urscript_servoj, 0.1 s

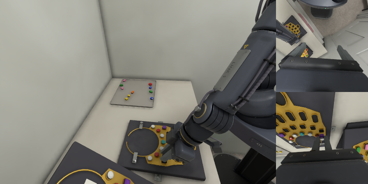R joints -35 42 -43 111 -43 22 89, 497 -278 66, 31 -36 -88, 76 65 0, 15. L joints -42 24 5 55 -17 115 42, 376 32 467, 0 0 -100, 0 100 0, 110. Torso joints 505. Base. Camera 722 -117 518, -50 -65 -57, -77 64 -5
servoj([-0.6032, 0.7318, -0.7443, 1.9448, -0.7532, 0.3807, 1.5568]) # right
rq_move(221) # right
servoj([-0.7370, 0.4240, 0.0890, 0.9517, -0.3018, 2.0125, 0.7269]) # left
rq_move(0) # left
set_torso([0.505])
set_base([0.000, 0.000, 0.0000])

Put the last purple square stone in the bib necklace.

servoj([-0.6036, 0.7537, -0.7518, 1.9496, -0.7551, 0.3575, 1.5711]) # right
rq_move(255) # right
set_base([0.000, 0.000, 0.0002])
